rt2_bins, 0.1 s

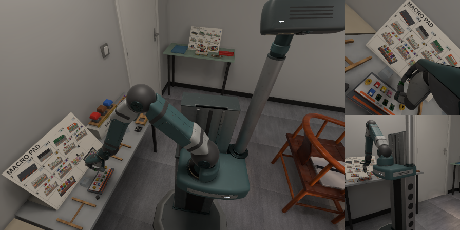R 53 -553 833, 3 -6 -100, -9 -99 6, 3, tips 18 33 107, 18 59 108, 6 45 63. Base. Camera 520 -67 1691, -75 -11 -65, -15 99 1

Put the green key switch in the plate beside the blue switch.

0 128 128 128 128 128 128 255 128 128 128 128 128 128 128 128 128 128 128 128
